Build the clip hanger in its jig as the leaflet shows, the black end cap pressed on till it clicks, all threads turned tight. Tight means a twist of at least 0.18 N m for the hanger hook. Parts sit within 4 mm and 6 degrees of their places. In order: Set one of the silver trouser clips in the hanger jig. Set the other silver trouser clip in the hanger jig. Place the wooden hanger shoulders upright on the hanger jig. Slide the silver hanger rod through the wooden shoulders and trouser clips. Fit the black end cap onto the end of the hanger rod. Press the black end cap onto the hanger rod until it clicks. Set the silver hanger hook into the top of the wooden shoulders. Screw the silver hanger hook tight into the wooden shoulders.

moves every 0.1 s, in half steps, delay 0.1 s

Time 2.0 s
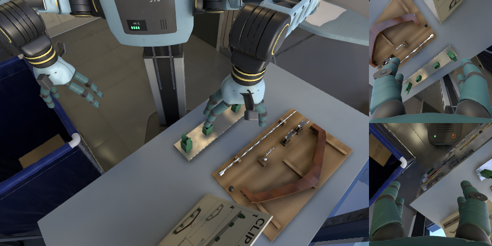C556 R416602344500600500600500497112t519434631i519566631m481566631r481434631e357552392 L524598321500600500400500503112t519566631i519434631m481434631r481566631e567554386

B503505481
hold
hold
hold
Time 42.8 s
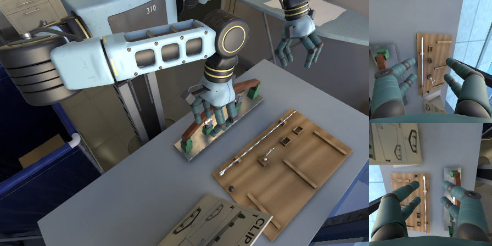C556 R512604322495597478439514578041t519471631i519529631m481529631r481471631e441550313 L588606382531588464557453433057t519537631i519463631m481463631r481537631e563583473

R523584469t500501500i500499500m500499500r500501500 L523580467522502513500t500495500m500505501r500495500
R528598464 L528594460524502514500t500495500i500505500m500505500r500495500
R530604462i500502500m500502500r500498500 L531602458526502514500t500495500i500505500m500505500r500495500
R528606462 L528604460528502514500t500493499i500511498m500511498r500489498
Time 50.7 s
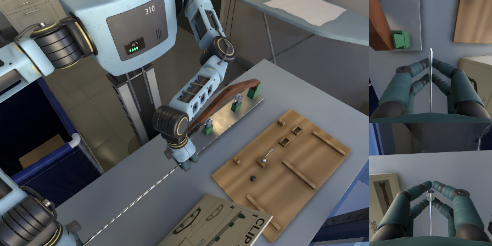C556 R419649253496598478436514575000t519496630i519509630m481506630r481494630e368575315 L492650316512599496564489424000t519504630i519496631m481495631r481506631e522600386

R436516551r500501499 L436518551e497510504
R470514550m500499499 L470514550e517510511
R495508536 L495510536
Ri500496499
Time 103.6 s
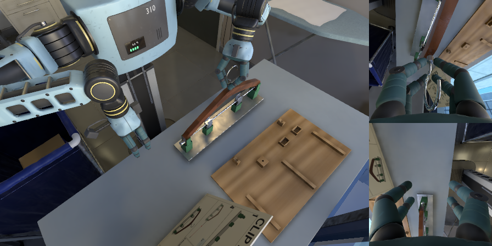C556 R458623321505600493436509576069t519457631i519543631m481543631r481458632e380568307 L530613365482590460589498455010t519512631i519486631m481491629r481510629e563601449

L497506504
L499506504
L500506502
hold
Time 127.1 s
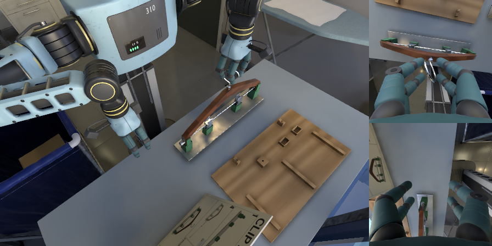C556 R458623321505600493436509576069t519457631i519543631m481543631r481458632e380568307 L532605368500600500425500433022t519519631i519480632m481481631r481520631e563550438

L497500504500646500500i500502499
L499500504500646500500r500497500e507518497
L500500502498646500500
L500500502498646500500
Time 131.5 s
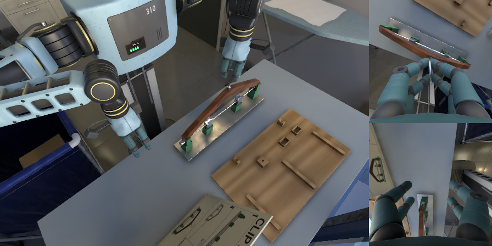C556 R458623321505600493436509576069t519457631i519543631m481543631r481458632e380568307 L532606368500600500447500415000t517504630i519493630m481497630r481508630e562547438

L497498504498634500500i500522487e507516497
L500498502500634500500
L500498502500632500500
L500498502500634500500
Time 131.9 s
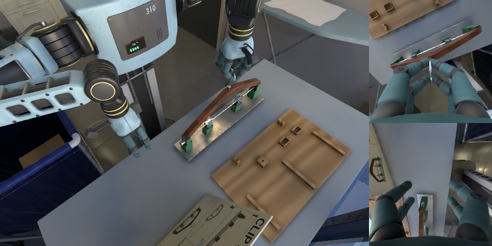C556 R458623321505600493436509576069t519457631i519543631m481543631r481458632e380568307 L532606368500600500400500492000t517504630i519493630m481497630r481508630e564552438

L500498502500634500500e505514497
L500498502500634500500
L497498504500628500500
L497498504500606500500
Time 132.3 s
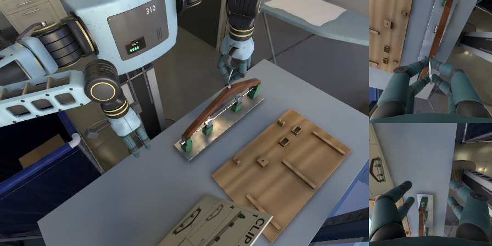C556 R458623321505600493436509576069t519457631i519543631m481543631r481458632e380568307 L532606368500600500419500559000t517503630i519493630m481497630r481508630e564554437

L498498502500576500500t502488494i499520489m499516490r499482490
L500498502500544500500t502487493i499523487m499518489r499479488
Lt502488493i499523487m499517489r499479488
Li499524486m499516490r499478488
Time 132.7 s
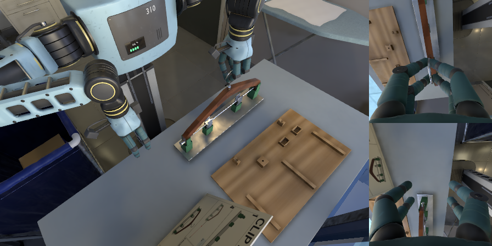C556 R458623321505600493436509576069t519457631i519543631m481543631r481458632e380568307 L532606368500600500452500587000t517502629i519491631m481499629r481511631e565556437

Lt502489494i499525486m499515491r499477488
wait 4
L498498502
hold
hold
L497496504500486500500t501494497i500514494m500508496r500488495e498492502
L497494504500470500500t500499500i500499500m500499500r500501500
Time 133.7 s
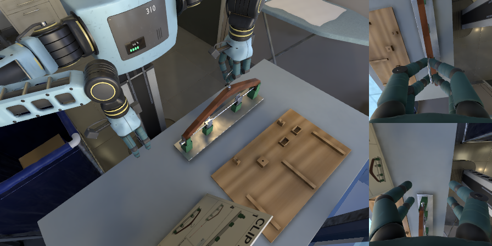C556 R458623321505600493436509576069t519457631i519543631m481543631r481458632e380568307 L532606368500600500451500587000t518502630i519491631m481499629r481511631e565556437

L498492502500468500500t500502500i500497500m500498500r500503500
L498486502500476500500t500503499i500495500m500497499r500505500
L500462502498486500500t501511499i500489500m500490499r500511500
L496436501t501526499i500479500m500475499r500521500
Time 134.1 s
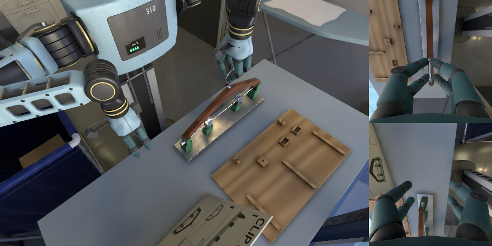C556 R458623321505600493436509576069t519457631i519543631m481543631r481458632e380568307 L532603368500600500436500577006t518509630i519486631m481491630r481515631e564554437

L475420488t501538498i500470500m500460498r500531500
L452424470t500528500i500477500m500470500r500523500e473456451
L428444455t500514500m500484500r500513499e464456430
L417468445t500502502m500496501r500504500e459464421
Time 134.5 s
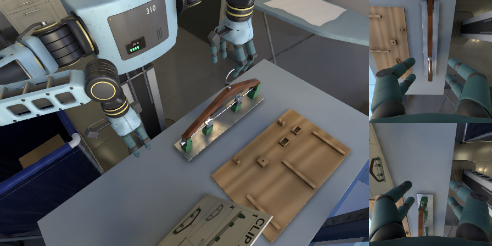C556 R458623321505600493436509576069t519457631i519543631m481543631r481458632e380568307 L525590363500600500435500576067t519544630i519460631m481457630r481542631e560547430

L423484450t500499501i500497500e462476428
L437490462500500502500e468484443
L463494480
hold
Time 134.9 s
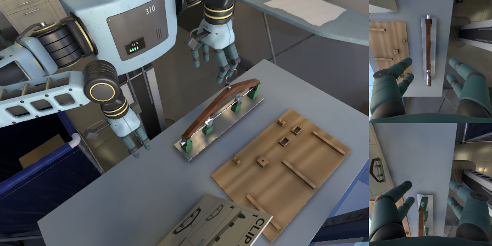C556 R457623320505600493436509576069t519457631i519543631m481543631r481458632e380568307 L514588356500600500435500576069t519543631i519457631m481457631r481543631e555544421

hold
L499500504
hold
hold
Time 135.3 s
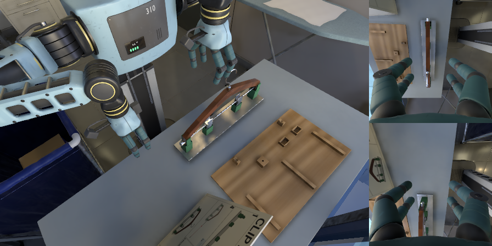C556 R458623321505600493436509576069t519457631i519543631m481543631r481458632e380568307 L513588355500600500435500576069t519543631i519457631m481457631r481543631e554543419

hold
hold
hold
hold
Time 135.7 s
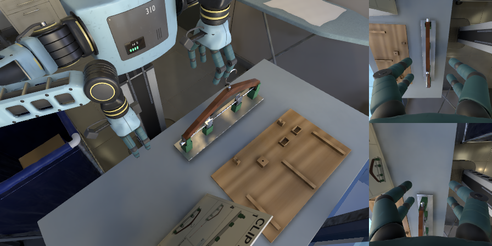C556 R458623321505600493436509576069t519457631i519543631m481543631r481458632e380568307 L512588355500600500435500576069t519543631i519457631m481457631r481543631e554543419

hold
hold
hold
hold
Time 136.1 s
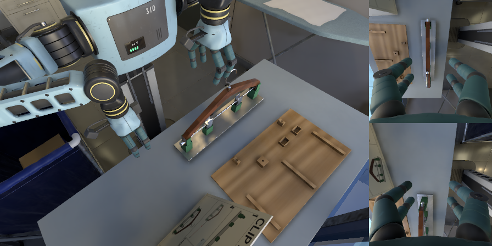C556 R458623321505600493436509576069t519457631i519543631m481543631r481458632e380568307 L513588355500600500435500576069t519543631i519457631m481457631r481543631e554543419

done
